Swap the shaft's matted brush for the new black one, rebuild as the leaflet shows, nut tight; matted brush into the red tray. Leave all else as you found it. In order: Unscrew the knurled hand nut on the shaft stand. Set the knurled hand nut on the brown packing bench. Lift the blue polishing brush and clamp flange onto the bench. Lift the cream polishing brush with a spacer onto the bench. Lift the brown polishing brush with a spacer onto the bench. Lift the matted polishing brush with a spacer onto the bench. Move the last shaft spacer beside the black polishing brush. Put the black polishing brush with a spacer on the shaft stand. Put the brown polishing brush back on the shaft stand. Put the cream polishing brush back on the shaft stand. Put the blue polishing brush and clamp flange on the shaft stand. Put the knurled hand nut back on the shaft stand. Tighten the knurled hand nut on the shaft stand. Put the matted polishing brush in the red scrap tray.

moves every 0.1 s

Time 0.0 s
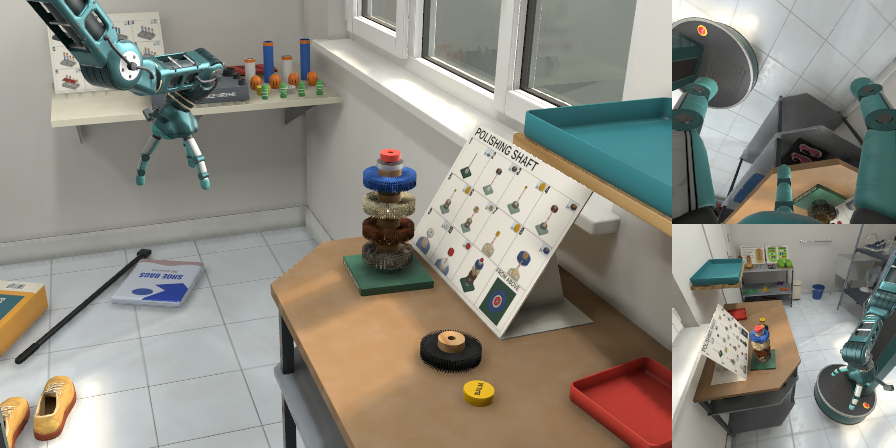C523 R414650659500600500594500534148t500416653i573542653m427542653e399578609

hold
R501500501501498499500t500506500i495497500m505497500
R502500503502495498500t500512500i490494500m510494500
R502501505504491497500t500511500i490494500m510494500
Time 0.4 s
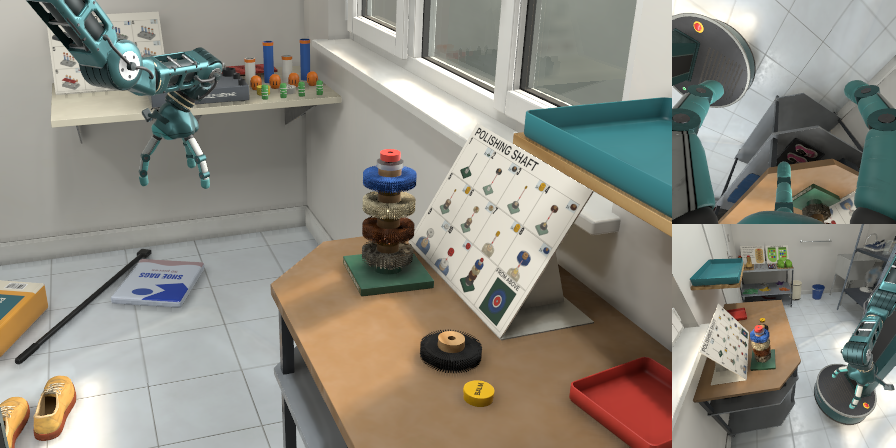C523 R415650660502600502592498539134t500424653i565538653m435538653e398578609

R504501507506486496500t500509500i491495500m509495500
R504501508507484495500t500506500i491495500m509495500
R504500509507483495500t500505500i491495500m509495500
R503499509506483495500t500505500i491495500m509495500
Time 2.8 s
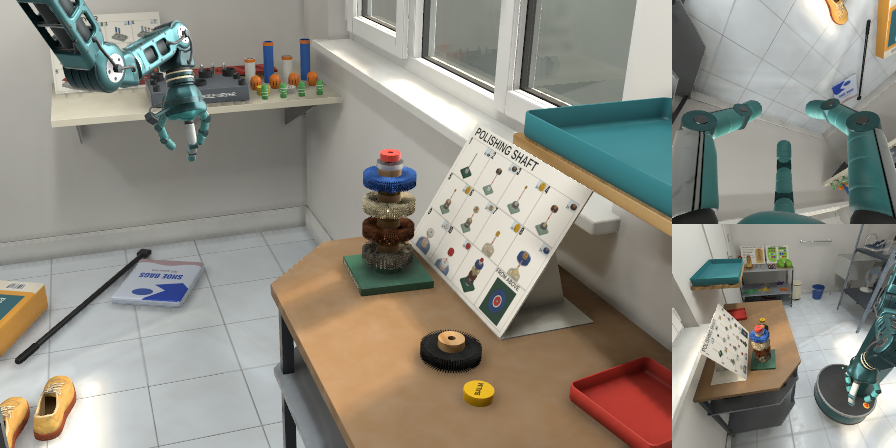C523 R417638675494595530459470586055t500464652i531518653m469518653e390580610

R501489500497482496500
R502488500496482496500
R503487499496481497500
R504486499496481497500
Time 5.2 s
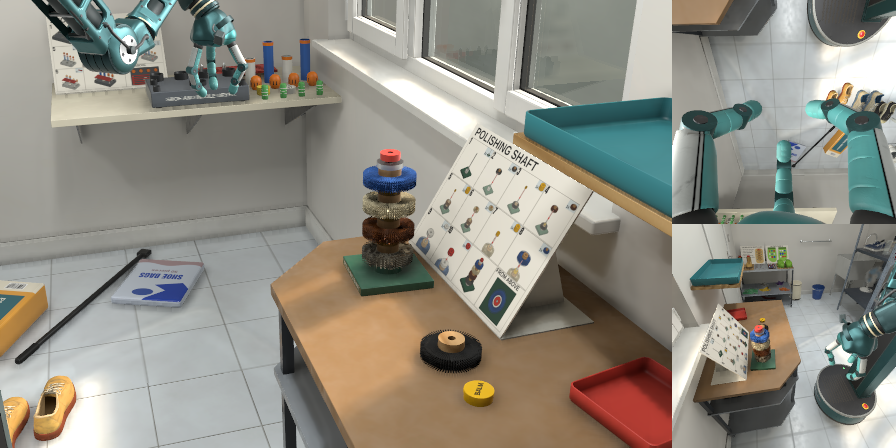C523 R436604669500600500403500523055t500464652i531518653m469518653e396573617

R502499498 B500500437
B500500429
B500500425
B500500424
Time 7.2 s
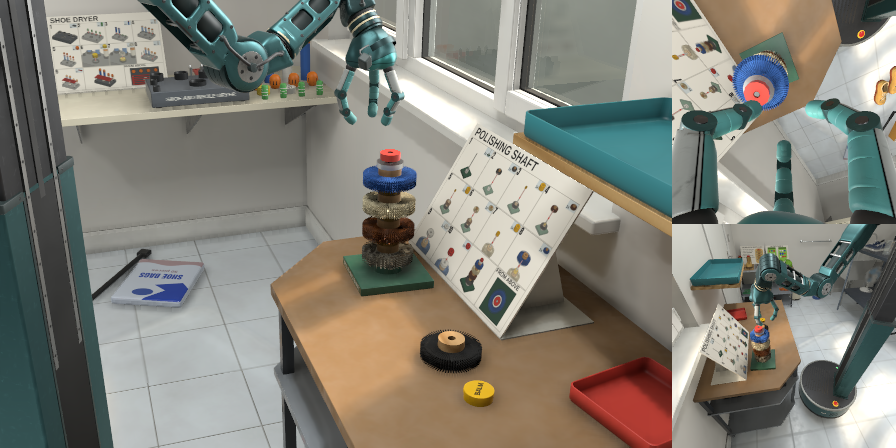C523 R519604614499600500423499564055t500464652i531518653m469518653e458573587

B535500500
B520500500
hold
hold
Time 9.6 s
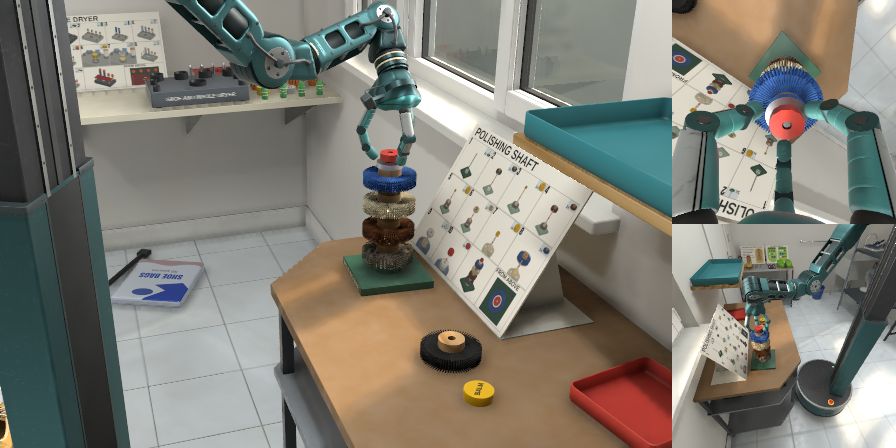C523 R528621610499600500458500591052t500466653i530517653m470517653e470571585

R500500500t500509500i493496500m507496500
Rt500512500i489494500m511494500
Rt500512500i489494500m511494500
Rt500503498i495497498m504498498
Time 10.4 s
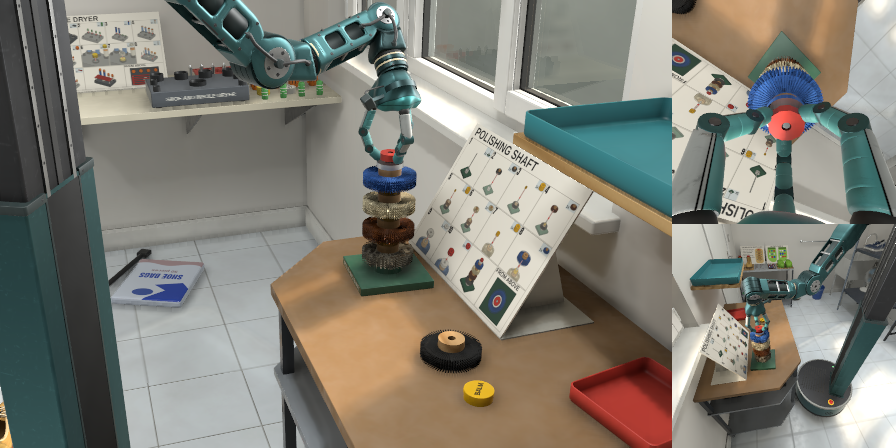C523 R528622610499600500457500591031t500478651i523513652m480512651e470571585

R501498500500488499500t500518491i472484483m524486486
R501499500500478499500t500521488i469482479m527484482
R501499500500472499500t500524487i466480476m530483479
R501498500500471500500t500518491i472483483m524486485
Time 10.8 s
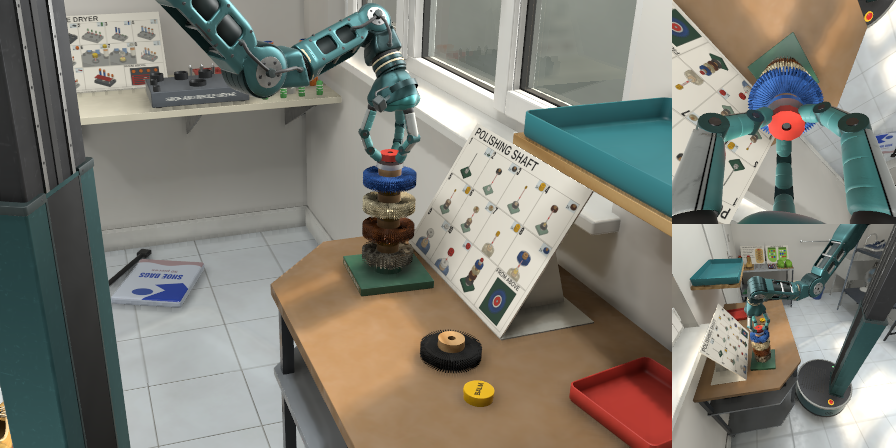C523 R528622611499600500436500577031t500478650i523513652m480511651e466574583

R500498499500471500500
R500499499501471500500t500517492i473484484m523487487
R501499499501470499500t500518491i472484483m524486485
R501499499501471499500t500521489i469482479m527485482
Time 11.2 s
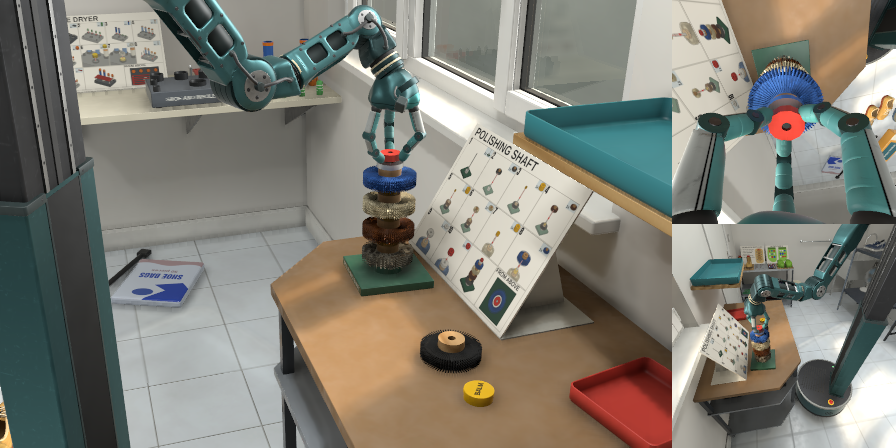C523 R528622611499600500410499544031t500478651i523513652m480512651e462579578

R501499498500471500500t500523487i466480476m530483479
R501499498500471500500
R501499498500471500500
R501498498501471500500
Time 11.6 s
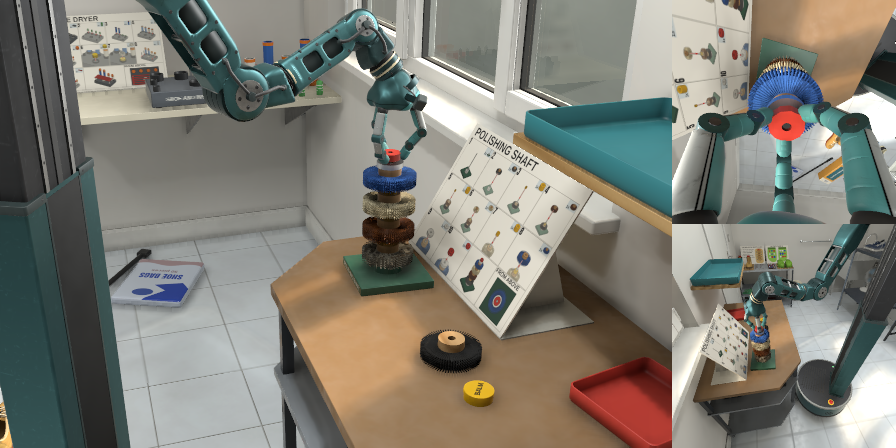C523 R527622611499600499400499498031t500479650i523513652m480512651e459582574

R501498497501471500500
R502499497501473499500t500517492i473484484m524487486
R502499497501482499500t500506497i490494496m509495496
Rt500499500i500500501m500500501
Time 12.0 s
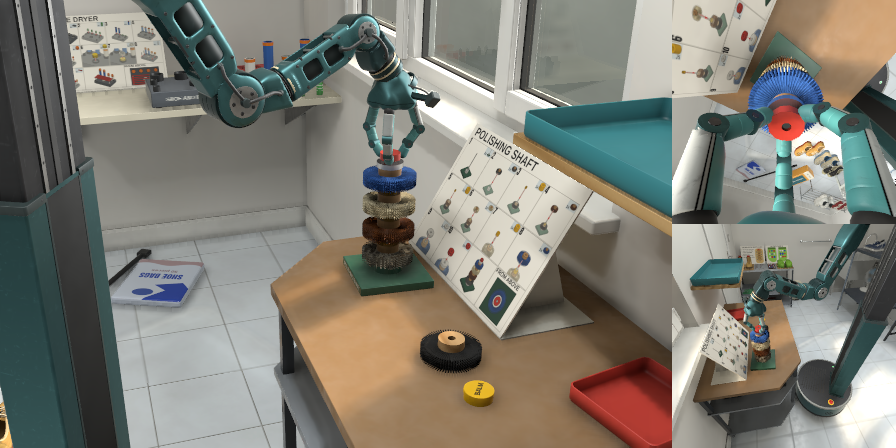C523 R527622611500600500405500467032t500478651i523513652m479512651e458584571

R502499497500499500500t500499500i501501500m499500500
Rt500499500i501501500m499500500
Rt500498500i502501500m500500499
Rt500494501i505503500m497502499
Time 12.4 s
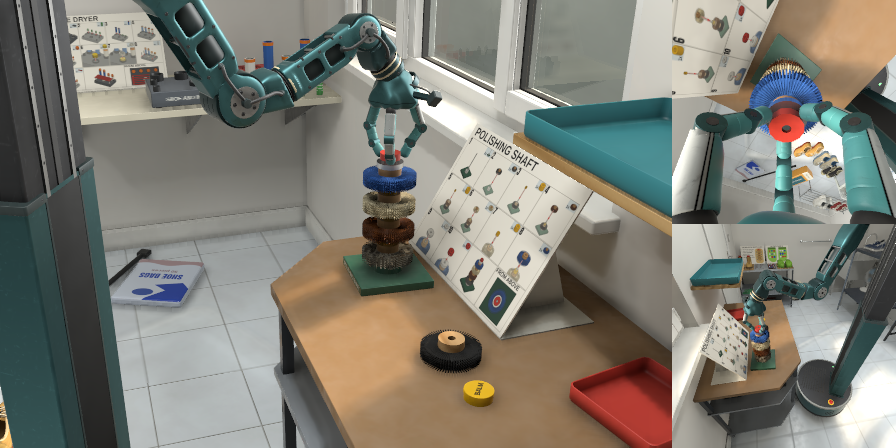C523 R528621611500600500405500467037t500476651i525514652m475514653e458584570

Rt500492501m496502499
Rt500492501m495503499
Rm496502500
R500500500500503501500t500497501m498501501
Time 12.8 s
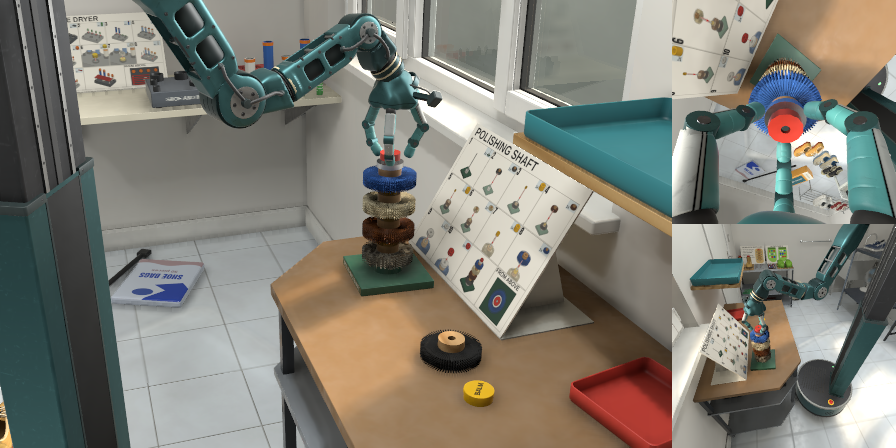C523 R528621610500600500405500468050t500467652i529517652m470517651e458584570

R500500500500516501500m500500501
R500500501500531500500
R499500501500539500500
R499500500499538500500
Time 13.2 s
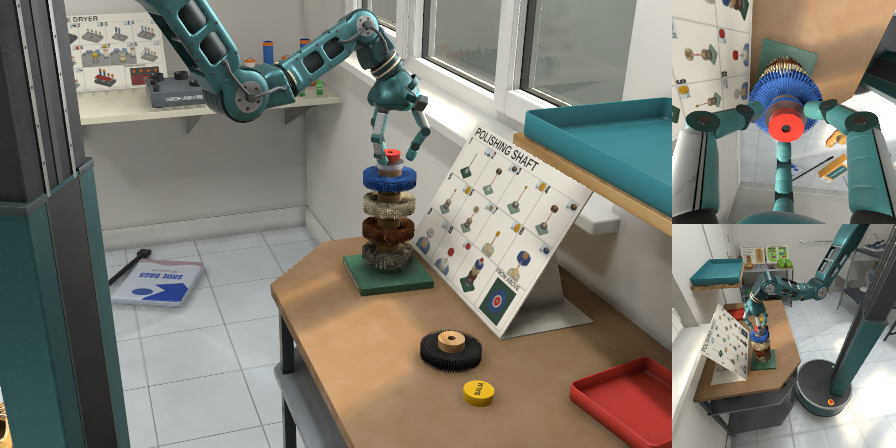C523 R528621610499600501401499511051t500466653i529517652m470517652e459582573

R500500500499524500500
R501500500499510500500
hold
R500499500
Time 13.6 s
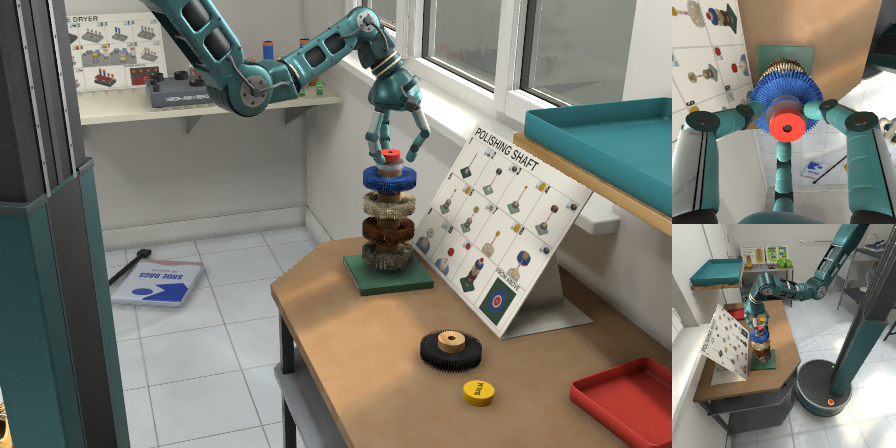C523 R528621610499600500403499526051t500466653i529517652m470517652e461581576

R498499502
R492498510501499499500
R486497518
R482498519
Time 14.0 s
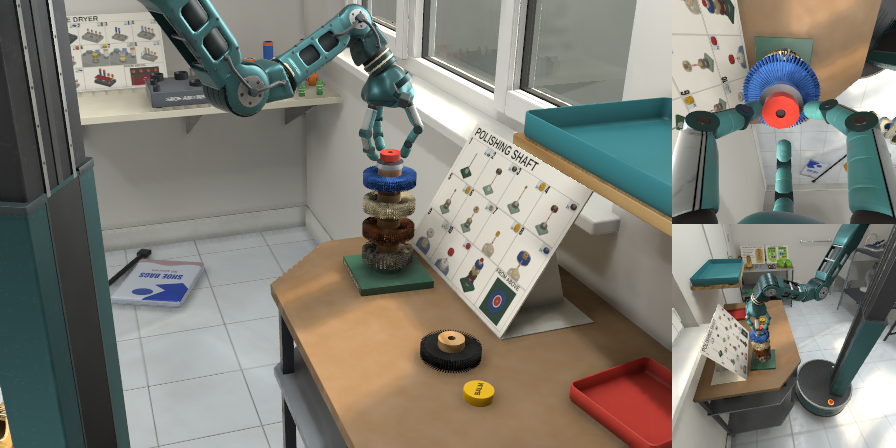C523 R524620615500600501403500525052t500465653i529517652m470517652e459581577

R482499515
R481501506
R479501499t500505499
R480501489499500501500
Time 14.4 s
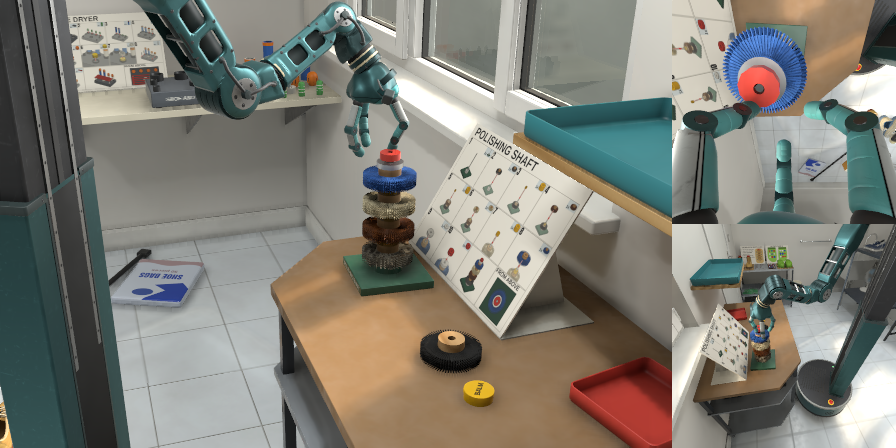C523 R517620619501600501403501524054t500462653i529517652m470517652e455582578

R483501481t500506498
R490501473t500504499
R500500472
R510501477t500495501
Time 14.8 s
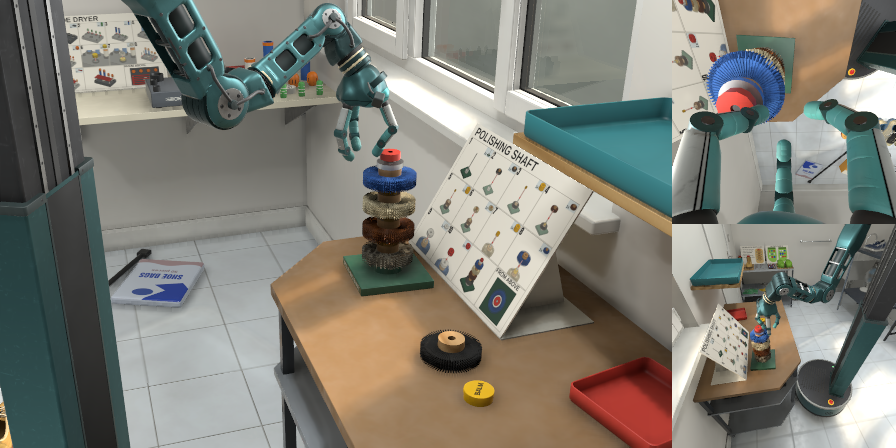C523 R514620610501600500403500524047t500473650i529517652m470517652e451585573

R517502484t500493502
R522502494t500491502
R523501502t500489503
R521500511t500487503
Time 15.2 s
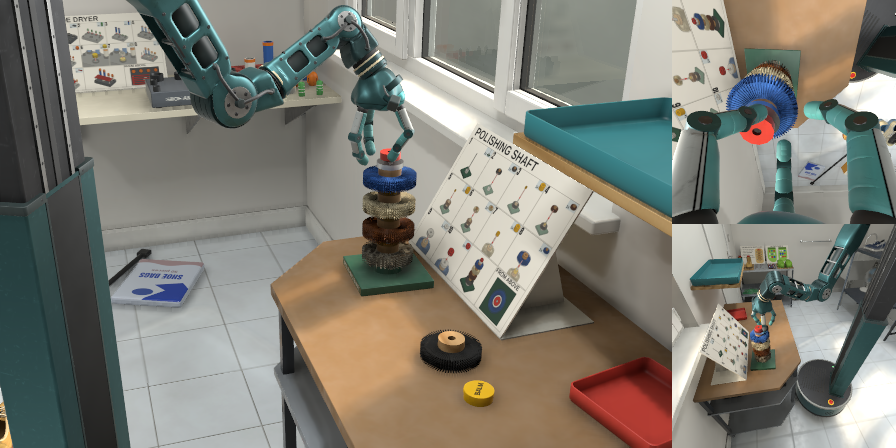C523 R521620607500600500403500525051t500467652i529517652m470517652e455584573

R517500519t500489503
R508501522
R500500521t500501500
R491499516t500505499
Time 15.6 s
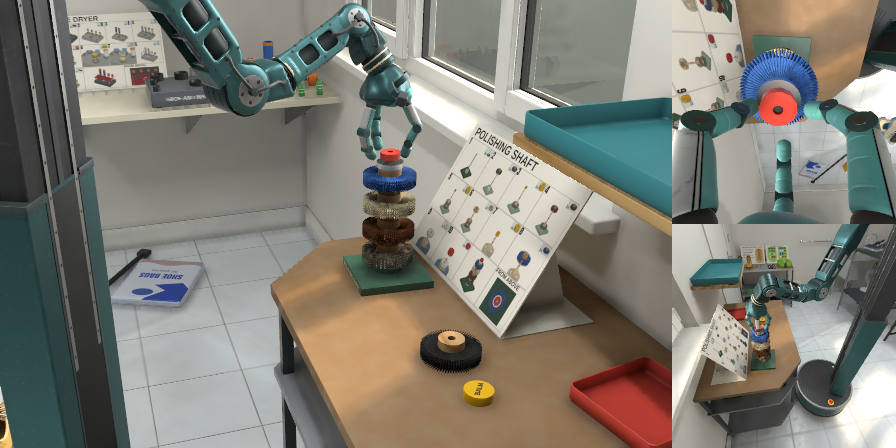C523 R524621616500600500403500525055t500461653i529517652m470517652e459581578

R486499511
R482500504t500504499
R480500498t500506499
R481500490t500507499
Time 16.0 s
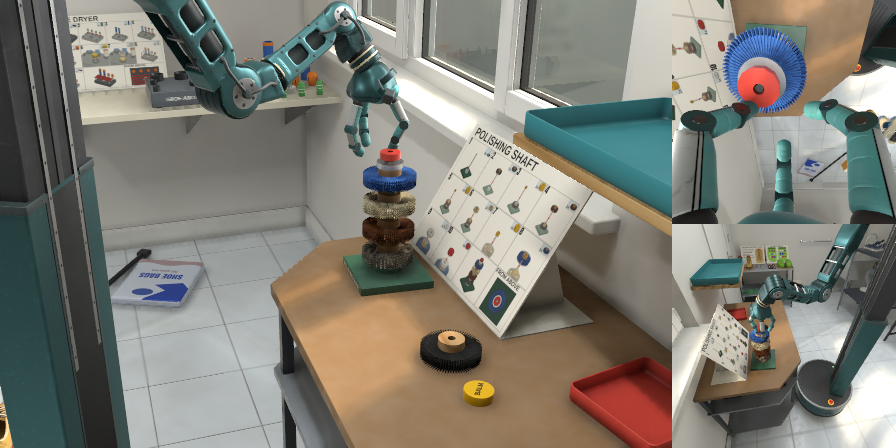C523 R518620619501600501403500523054t500461653i529517652m470517652e455582578

R483500481t500508499
R489501473t500507499
R499500471
R509501476t500496501
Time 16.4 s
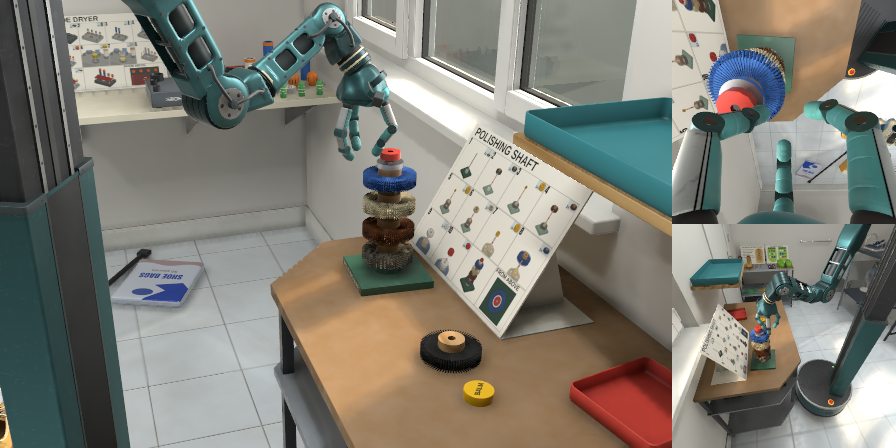C523 R514620610501600500403501524046t500474651i529517652m470517652e452585573

R517502484t500493501
R522502494t500491502
R523501502t500488503
R521500511t500486504
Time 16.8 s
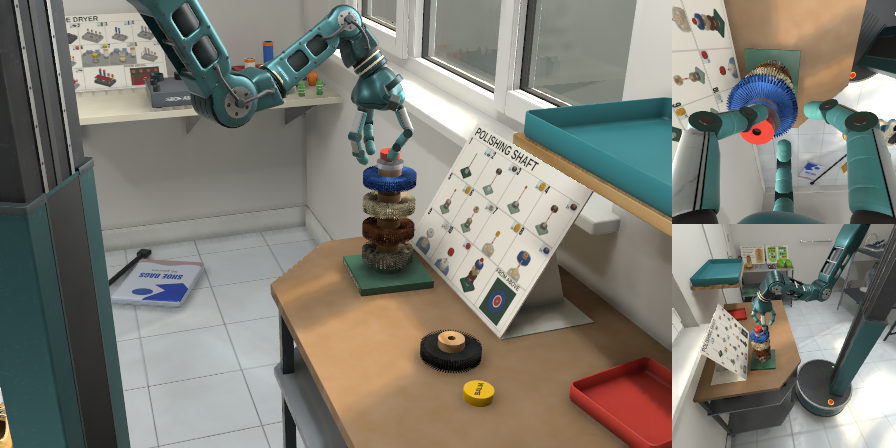C523 R521620607500600500403500525050t500467652i529517652m470517652e455584573

R517500519t500488503
R508501522
R500501521t500501500
R491499516t500504499
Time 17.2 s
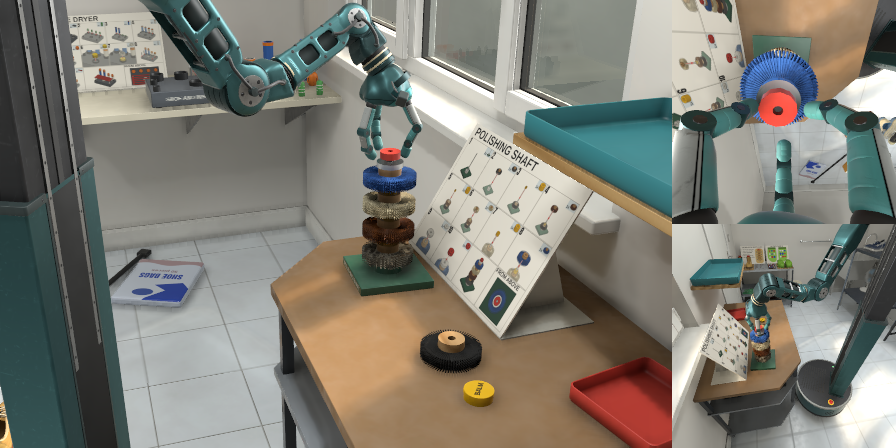C523 R524621616500600500403500525055t500461654i529517652m470517652e459581578

R486498511t500505499
R482499504t500504499
R480500498t500506499
R481501490t500508498
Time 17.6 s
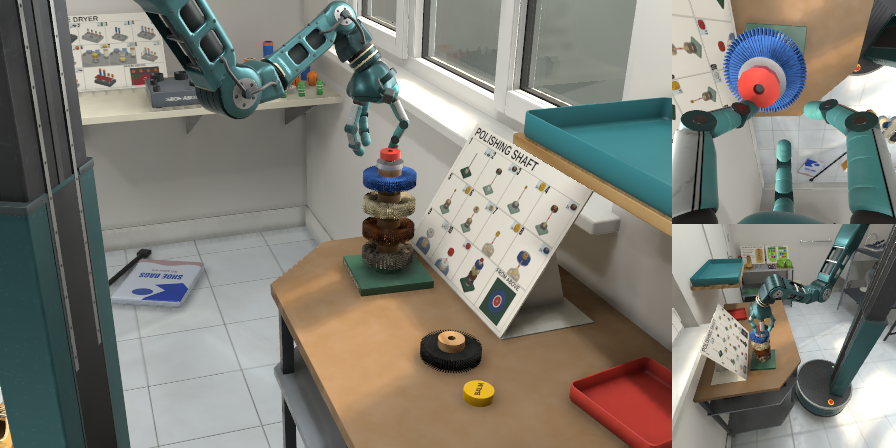C523 R518620619501600501403500524055t500460653i529517652m470517652e455582578

R483501481t500508498
R489501473t500507498
R498500471
R510500476t500496502
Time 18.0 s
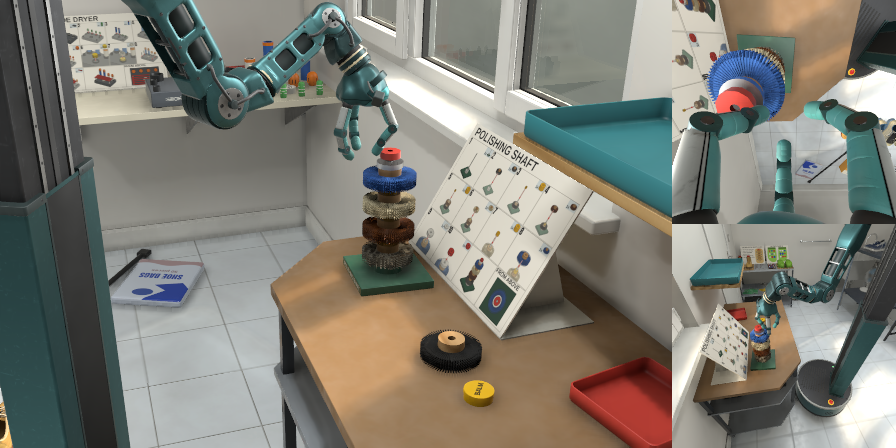C523 R514620610501600500403501524047t500473650i529517652m470517652e452585573

R517502483t500494502
R522502494t500492503
R523502503t500489503
R521501511t500487504
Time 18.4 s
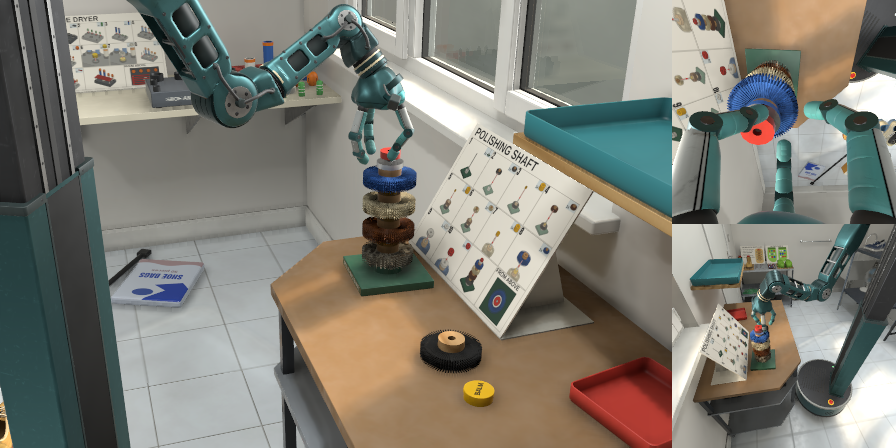C523 R521620607500600500403500525050t500468652i529517652m470517652e455584573

R517501517t500488503
R515501513
R513501504t500499500
R508500497t500504499
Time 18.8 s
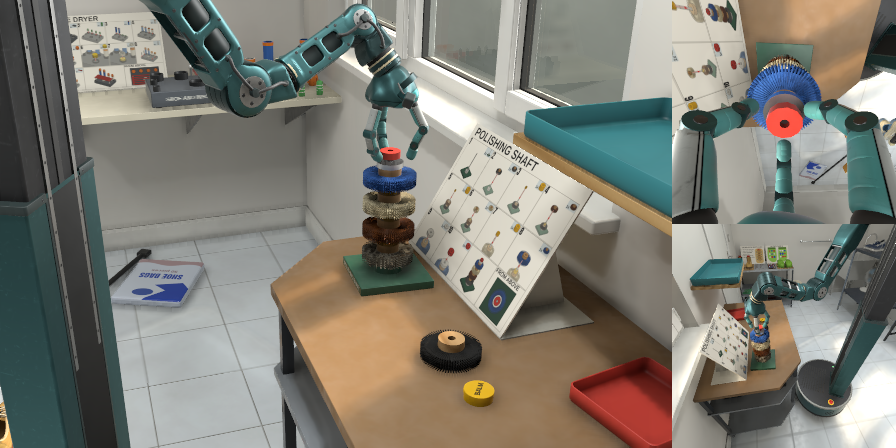C523 R527621611500600500403500525055t500461654i529517652m470517652e460581576

Rt500505499
hold
hold
hold
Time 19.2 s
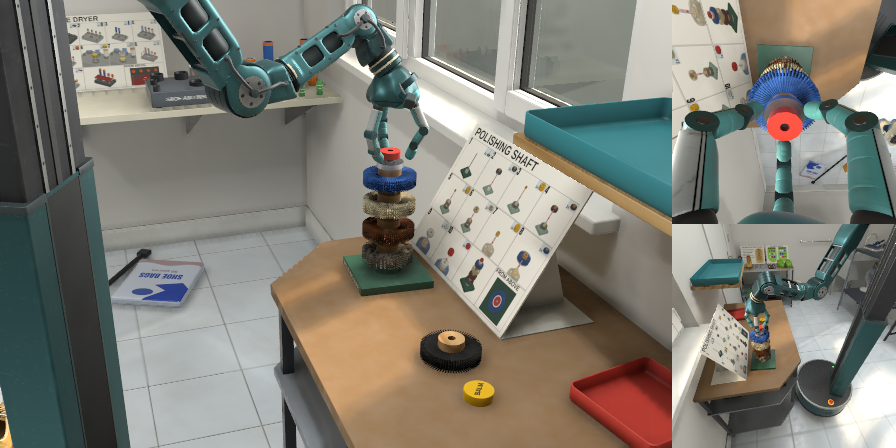C523 R527620610500600500403500525052t500465653i529517652m470517652e460581576

hold
R500500501
R500500500
R500500500
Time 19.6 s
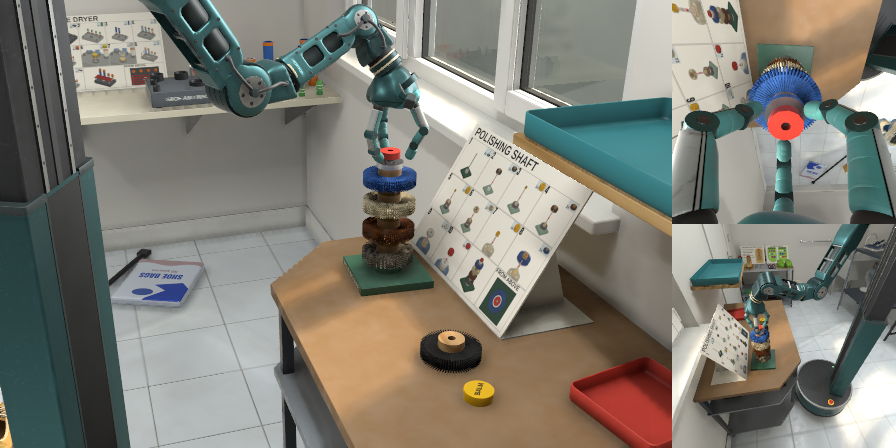C523 R527620611500600500403500525052t500465653i529517652m470517652e460581576

hold
hold
R493499510
R486499518
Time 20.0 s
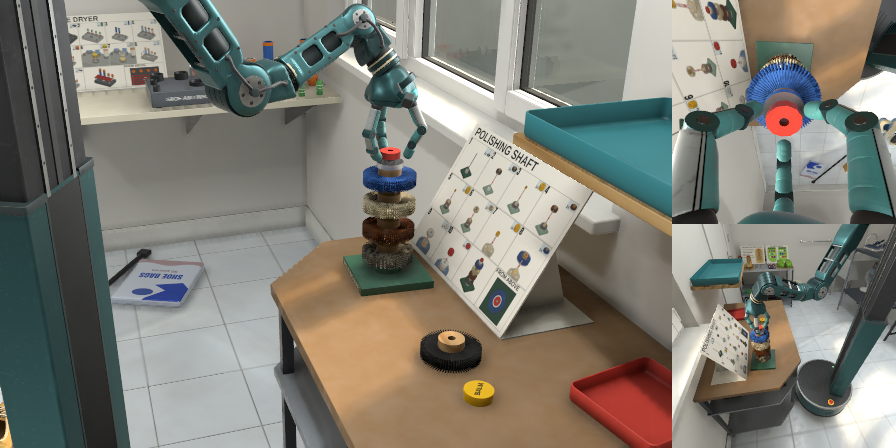C523 R527620612500600500403500525052t500465653i529517652m470517652e460581577

R482499519
R482499514
R481500506t500503499
R479500499t500506499
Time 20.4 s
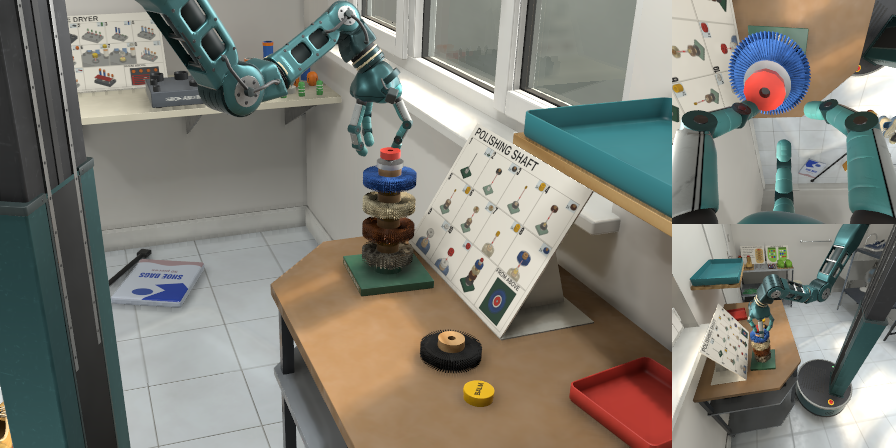C523 R519620619501600501403501524055t500461653i529517652m470517652e457581579

R480500489t500507498
R483500481
R491501474t500504499
R500501474t500498501
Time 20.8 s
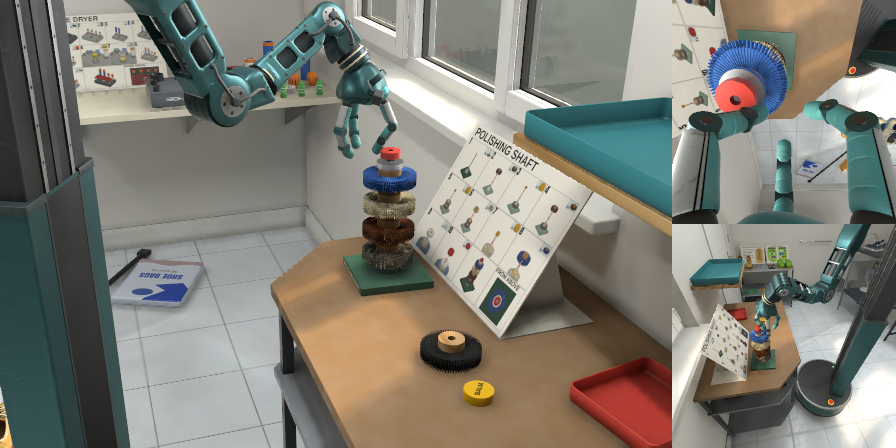C523 R513620613501600500403501524047t500473650i529517652m470517652e452585575

R510501478t500496501
R517502484t500493502
R521502493t500491503
R523501502t500488504
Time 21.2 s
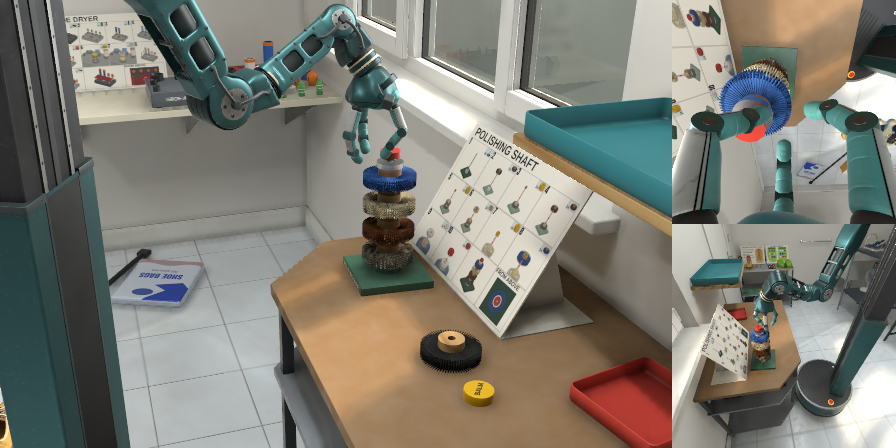C523 R518620607500600500403500525046t500475650i529517652m470517652e453585572

R522501511t500486504
R519501519t500486503
R509502524
R500500523t500499500
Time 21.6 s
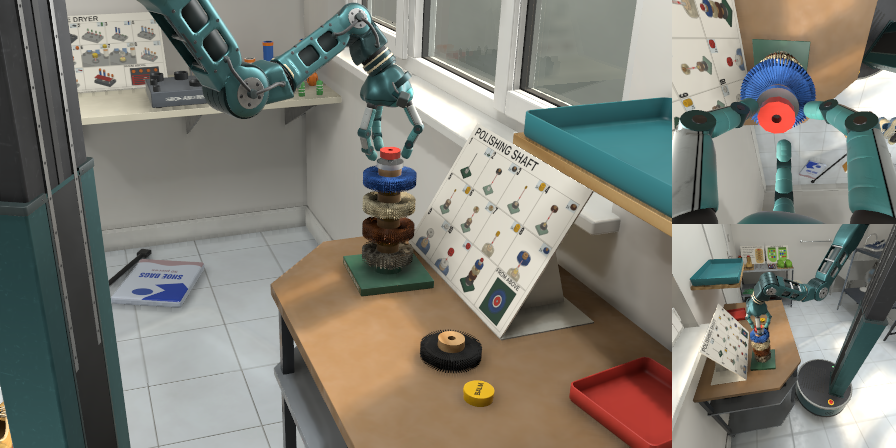C523 R524620614500600500403500525056t500459654i529517652m470517652e459581577

R491499517t500505499
R485498510t500506499
R482499503
R480500498t500506499
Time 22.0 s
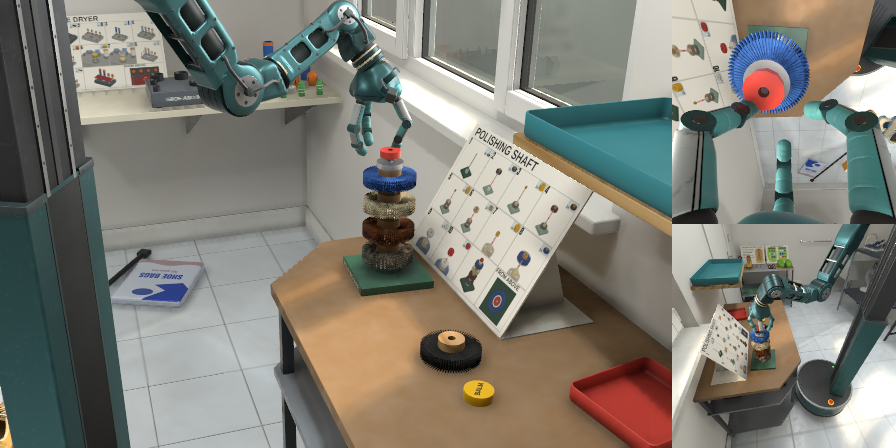C523 R519620619500600501403500524055t500460654i529517652m470517652e457581579

R481501490t500507498
R483500481t500508498
R490500473
R500500472
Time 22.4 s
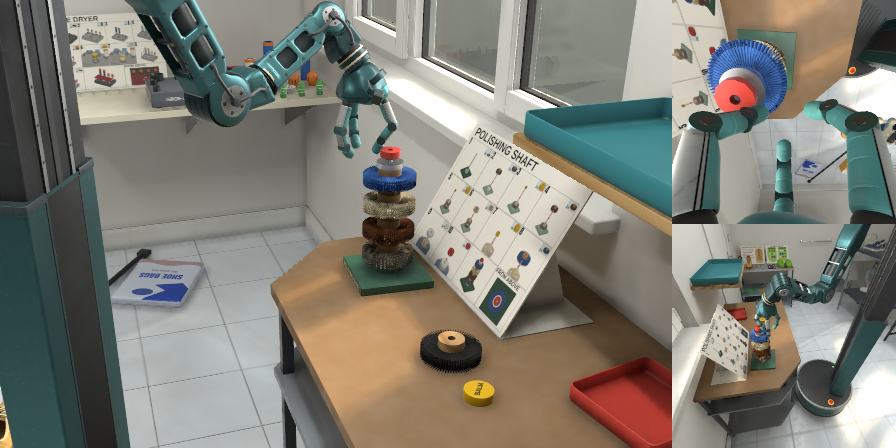C523 R513619613501600500403501524047t500472650i529517652m470517652e452585575

R510501477t500496502
R517502484t500494502
R521502494t500491503
R523502502t500488503
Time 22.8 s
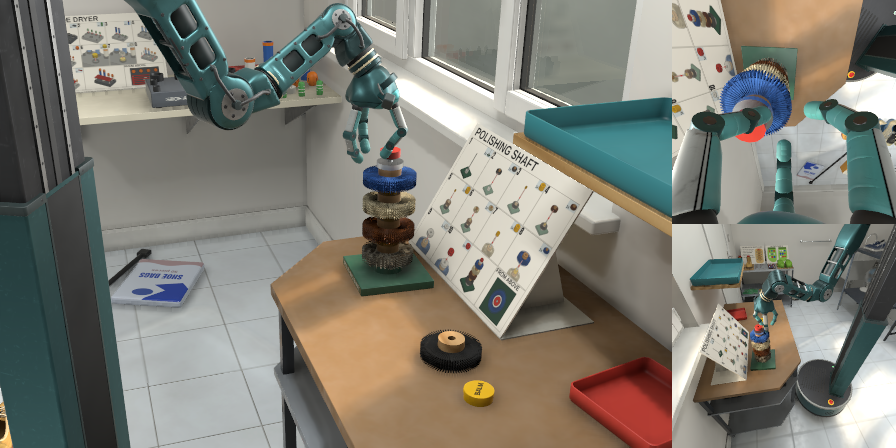C523 R519620607500600499403500525046t500474650i529517652m470517652e453585572

R522501511t500486504
R518500520t500486503
R509501524
R500500522t500499500
